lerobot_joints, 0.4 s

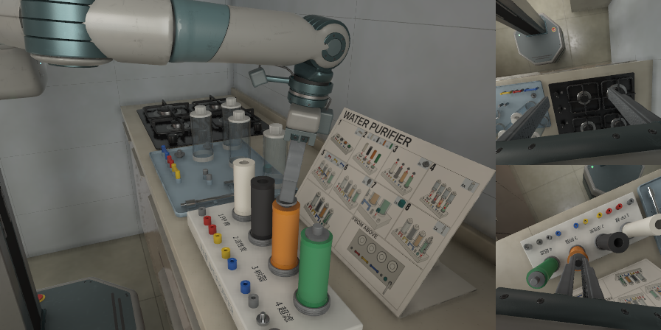R joints 92 73 -99 75 -83 90 -146, 532 -642 210, -12 8 -99, 54 84 0, 14. L joints 123 77 -89 127 -63 111 -125, 381 414 452, 0 0 -100, 0 100 0, 128. Torso joints 789. Base. Camera 239 -1180 532, 34 85 -40, 93 -38 -1
{"right_j1.pos": 92.3, "right_j2.pos": 73.1, "right_j3.pos": -99.3, "right_j4.pos": 75.0, "right_j5.pos": -82.5, "right_j6.pos": 90.2, "right_j7.pos": -146.2, "right_grip.pos": 11, "left_j1.pos": 123.2, "left_j2.pos": 77.0, "left_j3.pos": -89.0, "left_j4.pos": 126.7, "left_j5.pos": -62.9, "left_j6.pos": 111.4, "left_j7.pos": -125.0, "left_grip.pos": 100, "t1.pos": 789.3, "forward.pos": 0.0, "left.pos": 0.0, "turn_left.pos": 0.0}

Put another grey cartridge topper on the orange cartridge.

{"right_j1.pos": 91.5, "right_j2.pos": 72.9, "right_j3.pos": -99.4, "right_j4.pos": 74.7, "right_j5.pos": -82.5, "right_j6.pos": 89.3, "right_j7.pos": -146.4, "right_grip.pos": 0, "left_j1.pos": 123.2, "left_j2.pos": 77.0, "left_j3.pos": -89.1, "left_j4.pos": 126.7, "left_j5.pos": -62.9, "left_j6.pos": 111.4, "left_j7.pos": -124.9, "left_grip.pos": 100, "t1.pos": 789.3, "forward.pos": 0.1, "left.pos": 0.1, "turn_left.pos": 0.0}
